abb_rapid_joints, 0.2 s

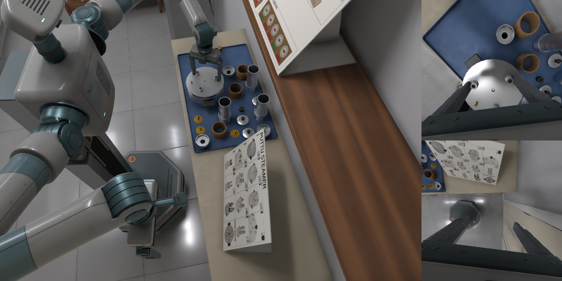R joints 12 119 4 121 -57 89 -151, 370 -475 474, 0 0 -100, 0 -100 0, 128. L joints 89 59 -110 122 -102 73 -46, 483 316 131, 0 0 -100, 94 -35 0, 122. Torso joints 855. Base. Camera 531 -618 1209, -3 47 -88, 100 -1 -4
T_ROB_R: MoveAbsJ [12.1,119.2,3.8,121.1,-56.9,88.8,-151.4], vmax, fine, tool0;
T_ROB_R: g_MoveTo 128.0;
T_ROB_L: MoveAbsJ [89.1,59.4,-109.6,122.2,-101.6,73.0,-46.0], vmax, fine, tool0;
T_ROB_L: g_MoveTo 121.8;
Set_torso [854.5];
Set_base [0.0,0.0,0.0];

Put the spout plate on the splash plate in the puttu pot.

T_ROB_R: MoveAbsJ [12.1,119.1,3.7,121.2,-56.9,88.8,-151.4], vmax, fine, tool0;
T_ROB_L: MoveAbsJ [88.3,59.2,-109.7,121.8,-102.2,72.4,-46.1], vmax, fine, tool0;
T_ROB_L: g_MoveTo 108.9;
